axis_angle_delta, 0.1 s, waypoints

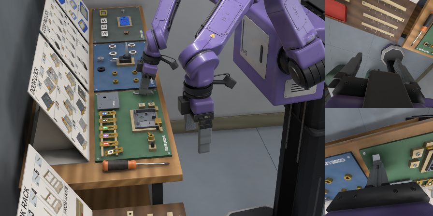R 428 -285 17, 25 -5 -97, 20 98 0, 5. L 446 381 243, 0 0 -100, 0 -100 0, 94. Base. Camera 818 1435 993, -22 -83 -51, -96 27 -1

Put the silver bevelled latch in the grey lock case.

right position: 0.0 0.0 2.0; gripper: 0.0
left position: 0.0 0.1 0.0
base: 0.0 0.0 -0.1
